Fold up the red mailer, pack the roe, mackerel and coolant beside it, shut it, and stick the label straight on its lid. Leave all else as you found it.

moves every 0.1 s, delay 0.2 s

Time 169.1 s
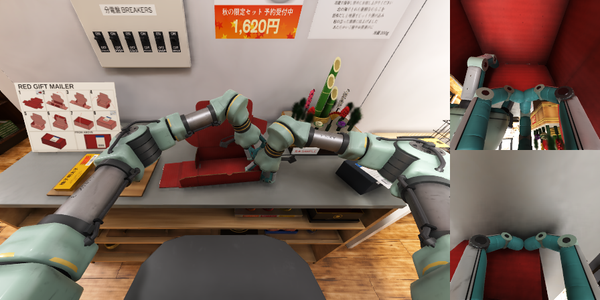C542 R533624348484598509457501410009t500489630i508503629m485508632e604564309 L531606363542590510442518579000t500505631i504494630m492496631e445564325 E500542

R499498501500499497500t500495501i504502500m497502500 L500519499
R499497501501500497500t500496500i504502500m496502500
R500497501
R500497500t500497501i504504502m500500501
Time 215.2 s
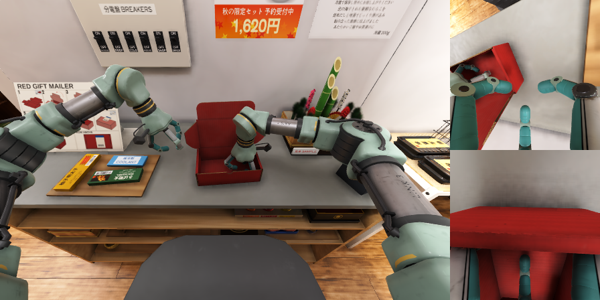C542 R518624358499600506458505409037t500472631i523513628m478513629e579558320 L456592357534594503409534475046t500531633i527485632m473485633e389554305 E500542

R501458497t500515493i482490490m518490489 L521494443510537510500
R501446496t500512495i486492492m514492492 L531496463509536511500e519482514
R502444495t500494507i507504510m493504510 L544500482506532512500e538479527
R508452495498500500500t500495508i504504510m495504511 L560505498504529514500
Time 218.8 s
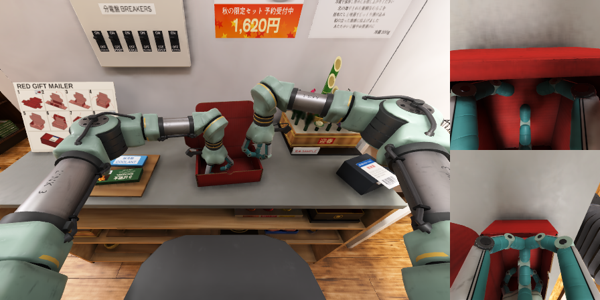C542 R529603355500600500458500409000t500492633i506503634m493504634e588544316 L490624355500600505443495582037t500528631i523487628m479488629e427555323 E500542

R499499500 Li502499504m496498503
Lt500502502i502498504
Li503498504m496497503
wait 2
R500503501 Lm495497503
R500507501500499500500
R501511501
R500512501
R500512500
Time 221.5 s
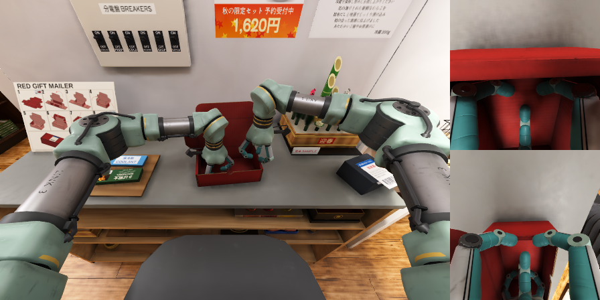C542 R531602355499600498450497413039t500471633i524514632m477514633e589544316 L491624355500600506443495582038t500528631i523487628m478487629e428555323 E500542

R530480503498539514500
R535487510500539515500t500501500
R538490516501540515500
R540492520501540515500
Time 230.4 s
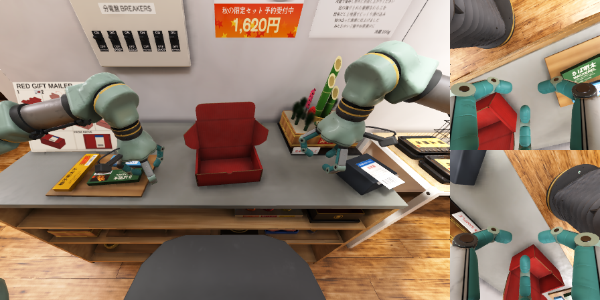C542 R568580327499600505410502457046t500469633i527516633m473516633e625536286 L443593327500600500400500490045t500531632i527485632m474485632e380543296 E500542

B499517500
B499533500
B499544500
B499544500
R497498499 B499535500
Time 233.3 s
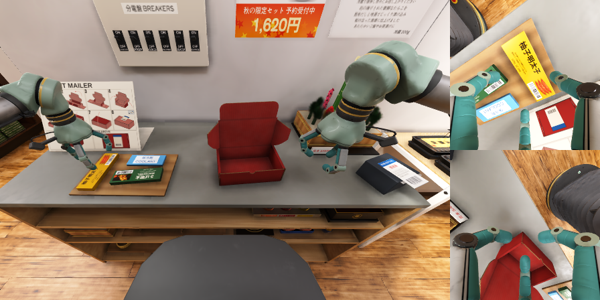C542 R568580327500600505410502457046t500469633i527516633m473516633e625536286 L380603352501600500400501502093t500555647i547473646m453473646e369547283 E500542

hold
hold
hold
L500506498
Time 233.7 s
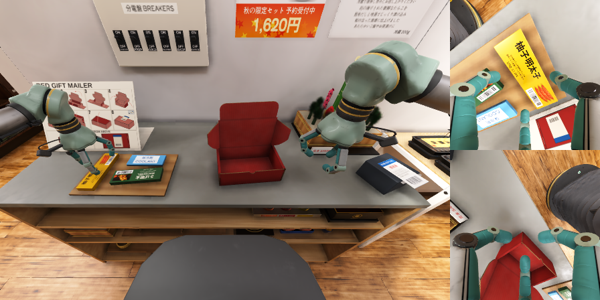C542 R568580327500600505410502457046t500469633i527516633m473516633e625536286 L380607353500600500400500502093t500555647i547473646m453473646e369548282 E500542

L500514498
L500520498
L500521498
L500521498
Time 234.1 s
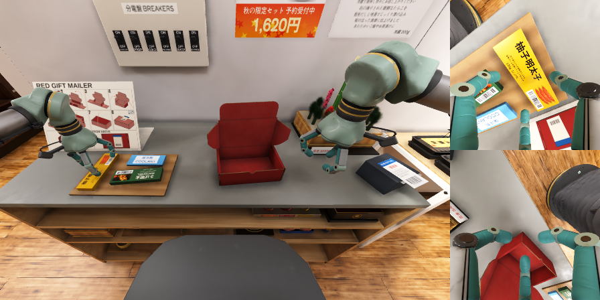C542 R568580327500600505410502457046t500469633i527516633m473516633e625536286 L380609352500600500400500502093t500555647i547473646m453473646e368549282 E500542

L500520499
L500514499
hold
hold
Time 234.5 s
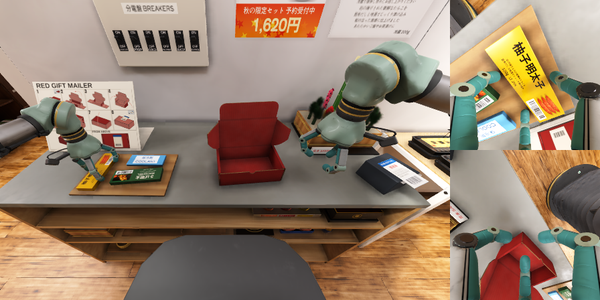C542 R568580327500600505410502457046t500469633i527516633m473516633e625536286 L379616352500600500400500502093t500555647i547473646m453473646e368552282 E500542

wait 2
Lt500491500i492504500m508504500
Lt500488498i489506498m511506498
Lt500488497i489506497m510506497
Lt500499500i497502500m503502500
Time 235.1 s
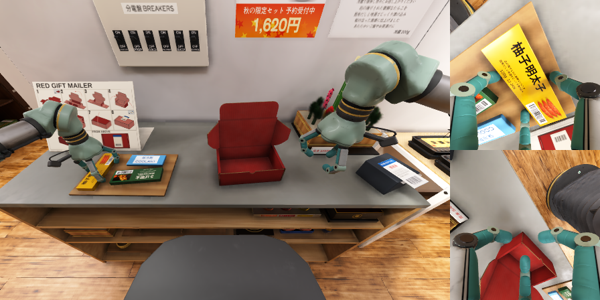C542 R568580327500600505410502457046t500469633i527516633m473516633e625536286 L379618352500600500400500502090t500553647i546474646m454473646e368553282 E500542

Lt500493500i492506500m508506500
Lt500487499i486510499m514511499
Lt500485498i486511498m514511498
Lt500484497i489511497m512511497
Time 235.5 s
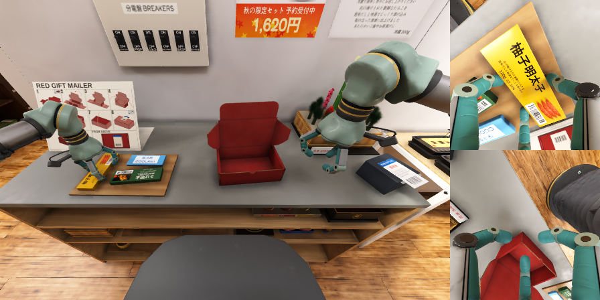C542 R568580327500600505410502457046t500469633i527516633m473516633e625536286 L379618352501600500400501502075t500548646i538477646m462477645e368553282 E500542

Lt500478496i488513496m513513496
Li489514496m512514496
Lm511514496
Lt500480496i490515496m510515496
L501496499
L501493499i491516496m509516496
L502482498500503500500
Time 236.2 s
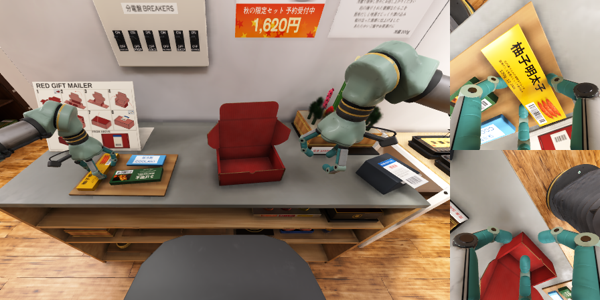C542 R568580327500600505410502457046t500469633i527516633m473516633e625536286 L379618352500600500400500502066t500547646i532479646m469479646e368553282 E500542

L504466497500509501500i492516496m508516496
L515455494500518501500
L532454489500527501500i493516496m507516496
L552460483500534500500
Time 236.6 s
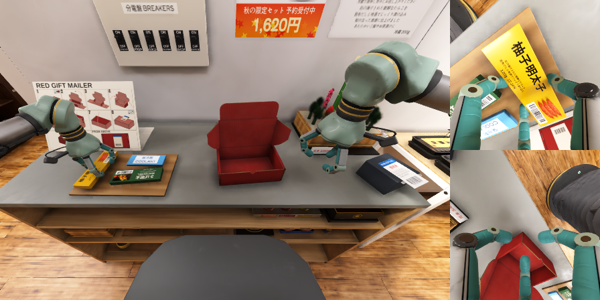C542 R568580327500600505410502457046t500469633i527516633m473516633e625536286 L381610352500600500400500510066t500548646i532480646m469480646e368550282 E500542

L569467477500538500500
L579474475499539500500i494516496m506516496e508483509
L582479474499539500500e513483516
L581483475499537500500i495516497m505516497
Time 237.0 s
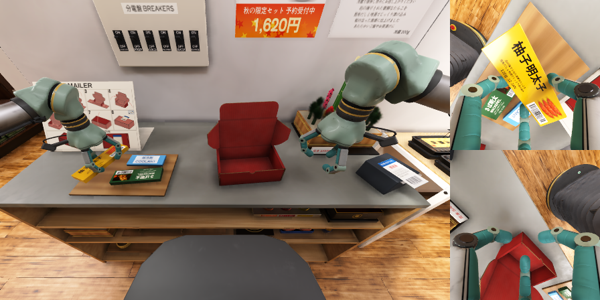C542 R568580327500600505410502457046t500469633i527516633m473516633e625536286 L399599346500600501411499546066t500548646i532481646m469480646e369544282 E500542

L577486476499533500500
L575488478500530499500
L574490478500528499500
L574492479500527499500
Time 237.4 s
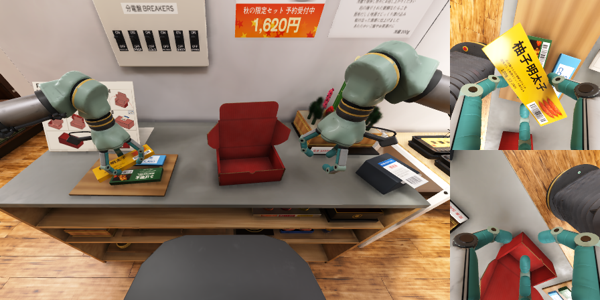C542 R568580327500600505410502457046t500469633i527516633m473516633e625536286 L420595340499600500432499573066t500549647i532481646m469481646e372540286 E500542

L574492481500526500500
L574494485499526500500
L574495490500526500500
L575496496500523499500
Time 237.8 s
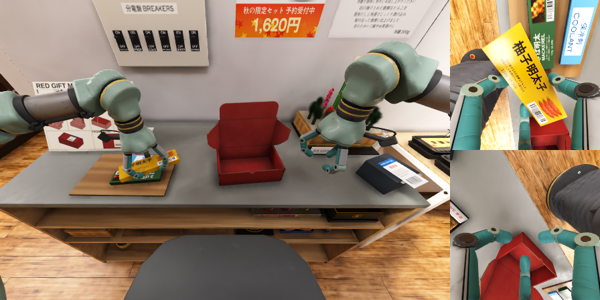C542 R568580327500600505410502457046t500469633i527516633m473516633e625536286 L443593334499600500456499590066t500549647i532481646m469481646e381538296 E500542

L575497500500518499500
L575497504500512499500
L575499506500509500500
L575499507500507499500
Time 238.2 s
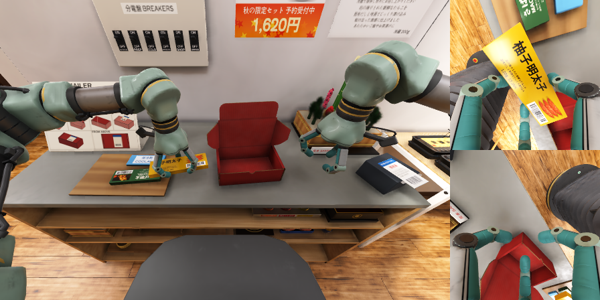C542 R568580327500600505410502457046t500469633i527516633m473516633e625536286 L469592332500600500480500598066t500549647i532481646m469481646e403535312 E500542

L575499508500507499500
L574498509500506499500
L573498511501505500500
L572500519501504500500
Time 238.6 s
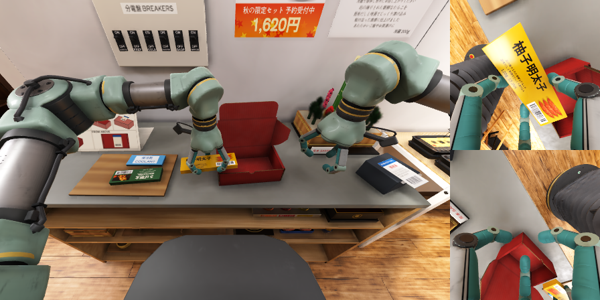C542 R568580327499600505410501457046t500469633i527516633m473516633e625536285 L493592335500600499488501599066t500549647i532481646m469481646e424535320 E500542

L572503530
L562510539
L545520541
L525523534
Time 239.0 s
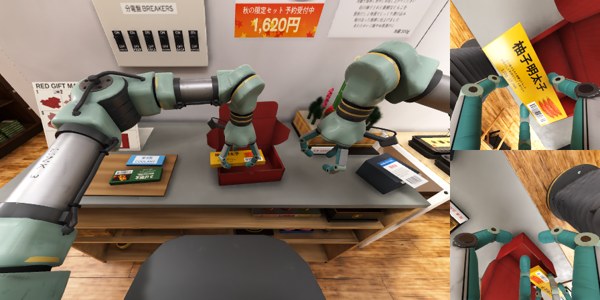C542 R568580327499600505410501457046t500469633i527516633m473516633e625536286 L516593343499600499491501600066t500549647i532481646m469481646e449535322 E500542

L510517521
L501508510
hold
hold
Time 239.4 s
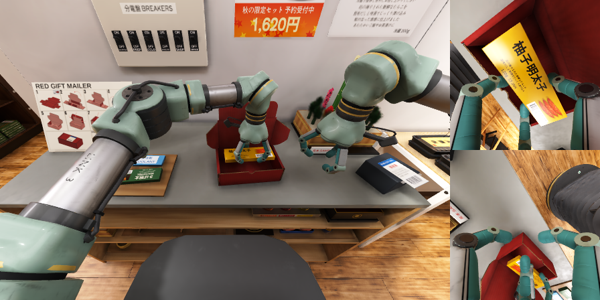C542 R568580327499600505410501457046t500469633i527516633m473516633e624536285 L522599351499600499491501600066t500549647i532481646m469481646e458539321 E500542

hold
hold
hold
hold
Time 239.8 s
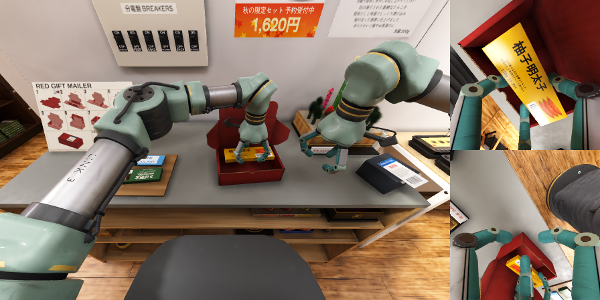C542 R568580327499600505410501457046t500469633i527516633m473516633e624536286 L522600352500600500491500600066t500549647i532481646m469481646e458539322 E500542

L498498499
hold
L498498499
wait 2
L499513498
L500528498
L501541497
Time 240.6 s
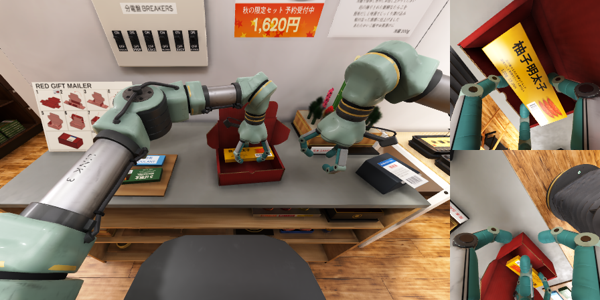C542 R568580327499600505410501457046t500469633i527516633m473516633e624536286 L522600352500600500491500600066t500549647i532481646m469481646e458539322 E500542

L501544498
L501537498
L500528498
L499517498
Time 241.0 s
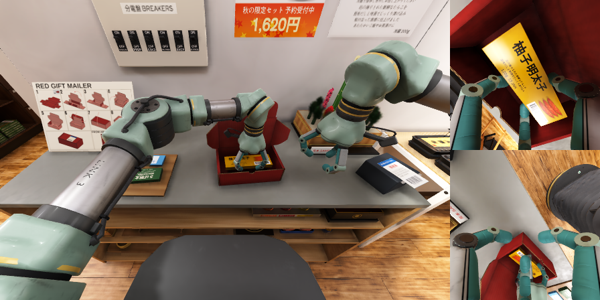C542 R568580327499600505410501457046t500469633i527516633m473516633e624536285 L522612352499600500491500600066t500549647i532481646m469481646e458546322 E500542

L499511499
hold
hold
hold
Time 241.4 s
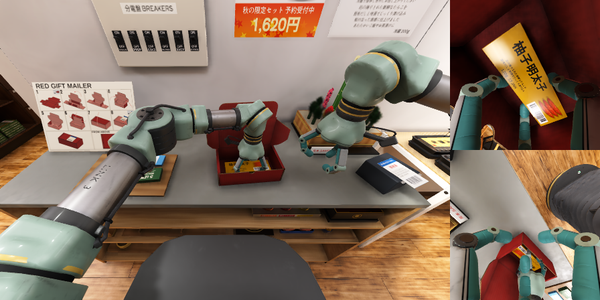C542 R568580327499600505410501457046t500469633i527516633m473516633e624536286 L523618352500600500491500600066t500549647i532481646m469481646e459551323 E500542

hold
L499499498t500483498i493507498m506508498
Lt500494499i499504499m501504499
Lt500501500i501500501m499500501
Lt500502500i503500501m498499501
Lt500503500i504499501m497499501
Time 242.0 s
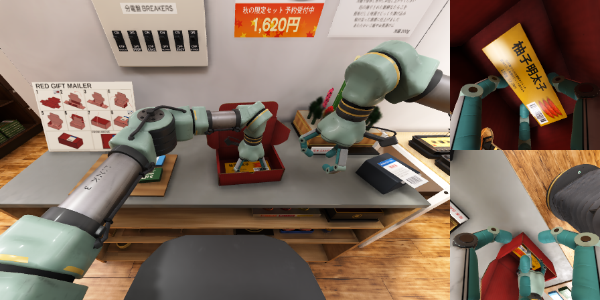C542 R568580327499600505410501457046t500469633i527516633m473516633e624536286 L523619352500600500491500600067t500549647i532480646m469480646e459552323 E500542

L498498499t500503500i504499500m496498500
Lt500506500i512494500m488494500
Lt500503500i511494500m487494500
Lt500499500i509495500
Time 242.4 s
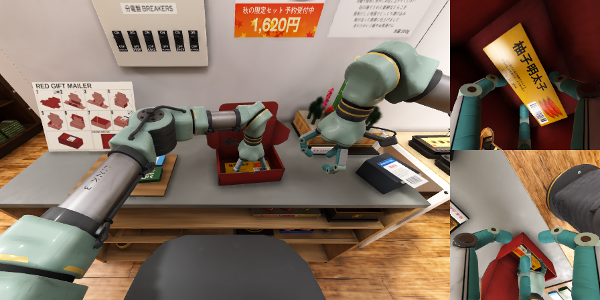C542 R568580327499600505410501457046t500469633i527516633m473516633e624536286 L523619352500600500491500600075t500554647i536479647m465479647e459552323 E500542

Lt500498500
Li502499500
hold
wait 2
L499498499
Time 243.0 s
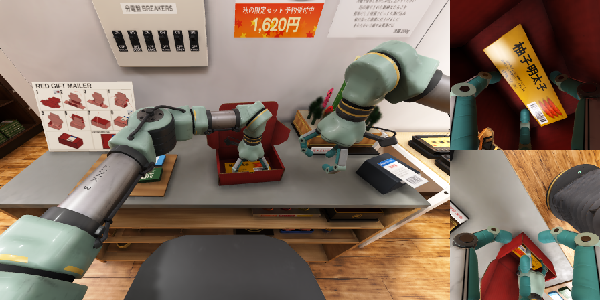C542 R568580327499600505410501457046t500469633i527516633m473516633e624536286 L522619352500600500491500600092t500555647i546473647m453473647e458552323 E500542

L499493499
L499486499
L500474499
L499463498
L498450495
L493442488
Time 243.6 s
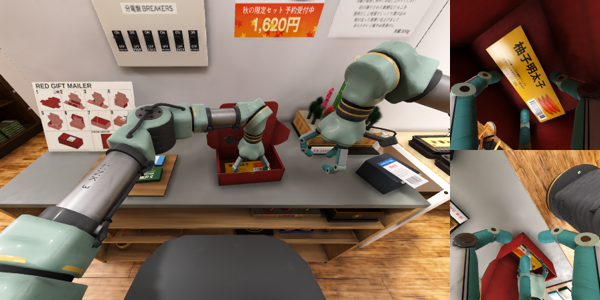C542 R568580327499600505410501457046t500469633i527516633m473516633e624536286 L522616352500600500491500600092t500555647i546473647m453473647e458550323 E500542

L478449472
L461462457e449479500
L443478451
L431487455
